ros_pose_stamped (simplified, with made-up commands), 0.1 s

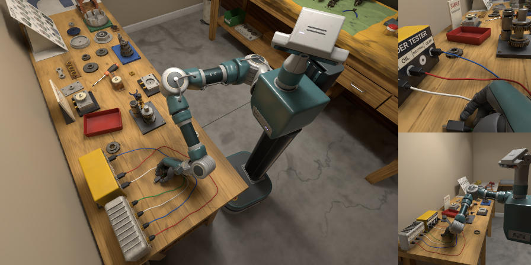R 559 16 17, 67 11 -73, 16 -99 0, 10, tips 15 29 124, 15 65 125, 6 43 74, -10 40 66, -21 39 59. Base. Camera 551 349 849, -24 -48 -85, -91 40 3
pose: {position: {x: 0.5592, y: 0.0159, z: 0.0170}, orientation: {x: -0.927, y: -0.077, z: -0.366, w: 0.031}}
gripper: {position: 0.0102}
thumb: {thumb_x: 0.0150, thumb_y: 0.0291, thumb_z: 0.1240}
index: {index_x: 0.0154, index_y: 0.0652, index_z: 0.1254}
middle: {middle_x: 0.0064, middle_y: 0.0433, middle_z: 0.0740}
ring: {ring_x: -0.0096, ring_y: 0.0398, ring_z: 0.0659}
little: {little_x: -0.0214, little_y: 0.0388, little_z: 0.0594}
base: {forward: 0.0000, left: 0.0000, turn_left: 0.000}

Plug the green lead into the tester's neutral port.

pose: {position: {x: 0.5592, y: 0.0159, z: 0.0171}, orientation: {x: -0.927, y: -0.077, z: -0.366, w: 0.031}}
gripper: {position: 0.0054}
thumb: {thumb_x: 0.0150, thumb_y: 0.0321, thumb_z: 0.1240}
index: {index_x: 0.0154, index_y: 0.0602, index_z: 0.1254}
middle: {middle_x: 0.0061, middle_y: 0.0435, middle_z: 0.0737}
ring: {ring_x: -0.0096, ring_y: 0.0396, ring_z: 0.0654}
little: {little_x: -0.0212, little_y: 0.0388, little_z: 0.0595}
base: {forward: 0.0001, left: 0.0001, turn_left: 0.000}
